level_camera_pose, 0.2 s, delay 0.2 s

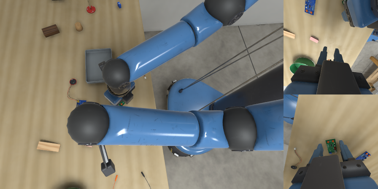R -36 619 187, 0 100 0, -66 0 -75, 56. L -73 537 48, 0 100 0, 99 0 14, 26. Camera 650, 6 95 32, 100 -7 0
R491655297500600500434500425056 L482634262500600500599500514026

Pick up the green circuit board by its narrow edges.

R491657296500600500434500425056
